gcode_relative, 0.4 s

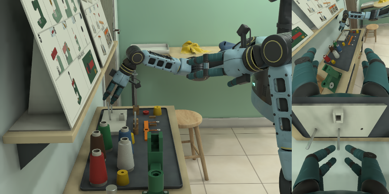R 657 -330 128, 53 0 -85, 0 100 0, 22, tips 18 -19 131, 19 19 131, -19 19 131, -19 -19 131. L 333 229 383, 48 -77 -42, -87 -39 -29, 112, tips 19 66 131, 19 -66 131, -19 -66 131, -19 66 131. Base. Camera 519 1091 621, -1 -94 -33, -100 2 -2

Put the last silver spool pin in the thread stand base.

T1 G91 G1 X-57.5 Y58.3 Z-2.9 A0.0 B0.0 C0.0 S22.1
